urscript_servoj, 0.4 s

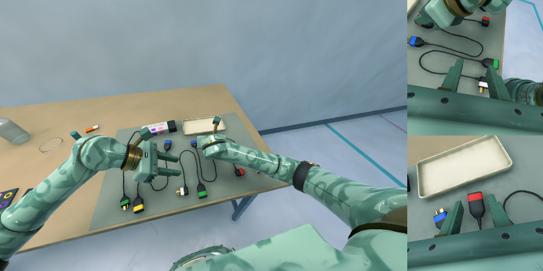R joints 41 29 -58 112 31 -108 -75, 542 -165 44, 74 -19 -64, -24 -97 1, 43. L joints 47 34 -51 120 -123 79 -49, 390 3 121, -2 -77 -64, -100 2 0, 41. Torso joints 330. Camera 146 -22 514, 65 -19 -73, -28 -96 0
servoj([0.7240, 0.5010, -1.0051, 1.9476, 0.5466, -1.8876, -1.3045]) # right
rq_move(155) # right
servoj([0.8278, 0.6002, -0.8936, 2.0864, -2.1529, 1.3704, -0.8630]) # left
rq_move(160) # left
set_torso([0.330])

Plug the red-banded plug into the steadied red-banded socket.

servoj([0.7317, 0.4995, -1.0428, 1.8697, 0.4905, -1.7871, -1.3141]) # right
